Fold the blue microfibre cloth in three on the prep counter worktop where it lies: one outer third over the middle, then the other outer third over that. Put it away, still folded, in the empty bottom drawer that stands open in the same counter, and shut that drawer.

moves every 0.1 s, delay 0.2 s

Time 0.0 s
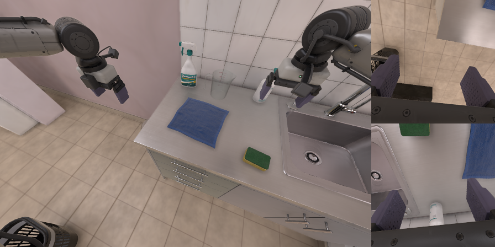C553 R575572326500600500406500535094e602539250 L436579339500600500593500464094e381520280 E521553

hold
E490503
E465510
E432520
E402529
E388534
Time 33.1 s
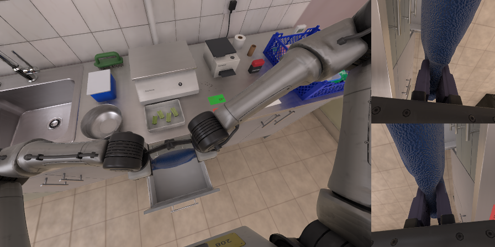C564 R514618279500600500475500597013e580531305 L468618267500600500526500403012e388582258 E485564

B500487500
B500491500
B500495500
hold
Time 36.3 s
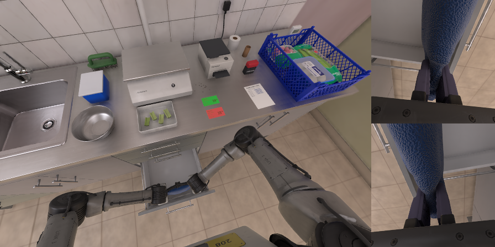C564 R514728255500600500474500597013e569633291 L468728242500600500526500403012e400638230 E485564

R495548521 L495548521
R496549516e488525473 L496549516
R498549510 L497549510
R500547505500499500500 L498547505
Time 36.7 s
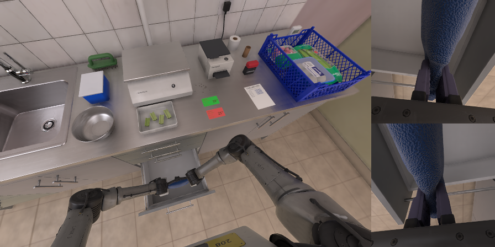C564 R512752264500600500474500597013e562642283 L466752251500600500526500403012e412644232 E485564

R499538503 L499538503
R499527502 L498526502
R500513502 L499513501
hold
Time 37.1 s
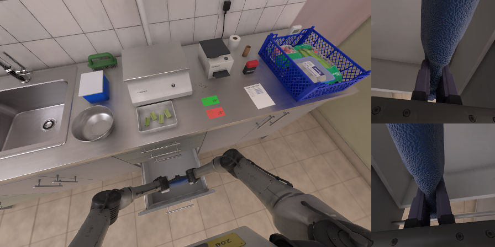C564 R512765265500600500474500597013e555650270 L466765252500600500526500403012e425651231 E485564

R500500501
L499500501
hold
hold
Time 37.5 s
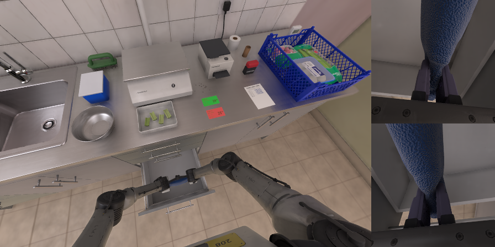C564 R512767265500600500474500597013e554650269 L466766252500600500526500403012e426652230 E485564

hold
R501501500 L500501500
R501505500e500505501 L500505500e500504502
R500511500e500511502 L500511500e500511503
R500517500e500517502 L500517500e499518501
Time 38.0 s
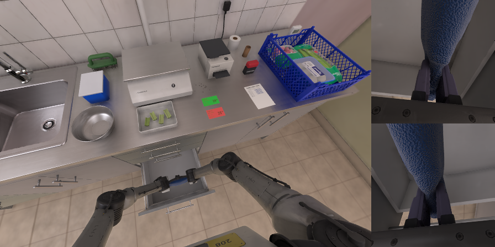C564 R512767265500600500474500597013e554651269 L466767252500600500526500403012e427652231 E485564

R500522500e499521499 L500522500e502522499
R500527500e496524494 L500527499e506524498
R500526500e496524494 L500526499e506524499
R500521499e500521500 L500522500e501521500
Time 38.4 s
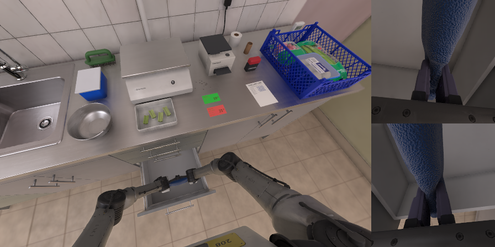C564 R512767265500600500474500597013e553652268 L465767253500600500526500403012e428653231 E485564

R500521500e500521501 L500521501e500521500
R500520502e501521502 L499520502e499521500
R499521501e500521501 L500521500e499521500
R500521500e500521501 L500521499e499522500
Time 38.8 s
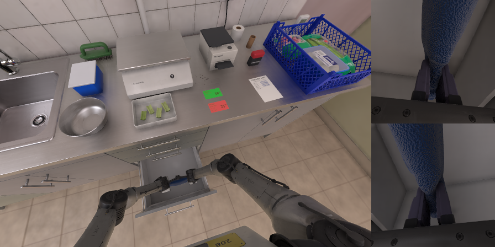C564 R512768265500600500474500597013e553651268 L466768253500600500526500403012e429652231 E485564

R500522499e500522500 L500522500e500522500
R500521500e501521501 L500521500e500522500
R500521500e501521501 L500521500e499521500
R500521500e500521500 L500521500e500522499
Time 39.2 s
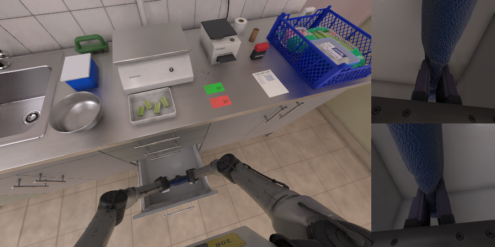C564 R512768265500600500474500597013e553652268 L465768252500600500526500403012e429654231 E485564

R500522500e499521500 L500522500e501522499
R500521500e500521501 L500521500e499521500
R500520500e501521502 L500521500e499521500
R500520500e502520502 L499520501e498521500
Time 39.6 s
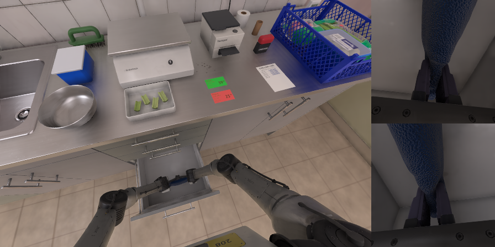C564 R512768265500600500474500597013e552652268 L466768252500600500526500403012e429654231 E485564

R500517500e503519505 L500516500e494519501
R500511500e504514507 L500511500e493514501
R500505500
hold
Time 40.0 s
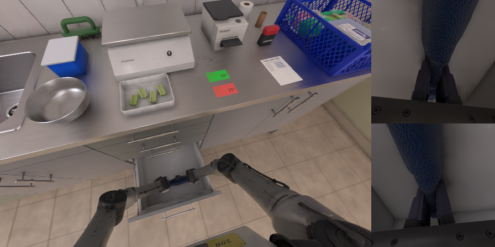C564 R512767265500600500474500597013e554651270 L466767252500600500526500403012e426652231 E485564

hold
hold
hold
R500500500
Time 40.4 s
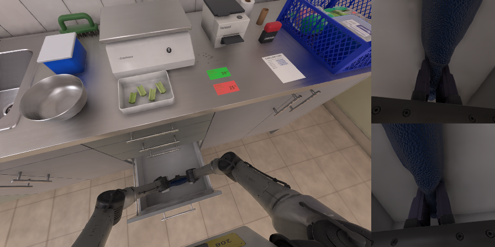C564 R512767265500600500474500597013e554650269 L466766252500600500526500403012e426652231 E485564

hold
R500501501 L500502500
R500504500 L500504500
R500506499 L500505500
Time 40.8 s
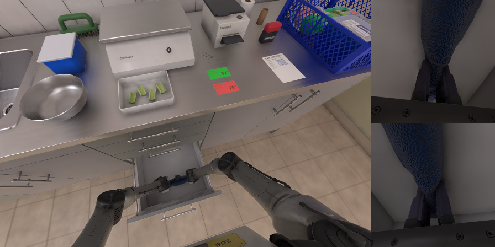C564 R512767265500600500474500597013e554650269 L466767252500600500526500403012e427652231 E485564

R500506499 L500506500
R500506500 L500506500
R500506500e500505491 L500506500
R500506500e500506490 L499506500
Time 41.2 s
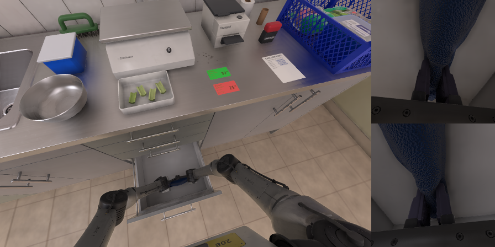C564 R512769265500600500474500597013e552652267 L466769252500600500526500403012e429653230 E485564

R501506500 L500507500
R500500499 L500500499
hold
R502500499
